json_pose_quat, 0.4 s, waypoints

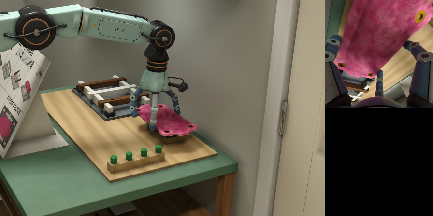R 676 -153 69, -7 0 -100, -100 -4 7, 127, tips 0 -91 140, 57 36 147, -47 31 147. Base. Camera -68 -1434 732, 48 79 -39, 86 -51 3
{"arm": {"position": [0.676, -0.153, 0.069], "rotation": [0.027, 0.721, -0.692, -0.025], "gripper": 0.127, "thumb": [0.000, -0.091, 0.140], "index": [0.057, 0.036, 0.147], "middle": [-0.047, 0.031, 0.147]}, "base": [0.000, 0.000, 0.000]}

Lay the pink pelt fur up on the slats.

{"arm": {"position": [0.670, -0.153, 0.130], "rotation": [0.028, 0.721, -0.692, -0.025], "gripper": 0.112, "thumb": [0.000, -0.081, 0.144], "index": [0.056, 0.033, 0.147], "middle": [-0.045, 0.024, 0.148]}}
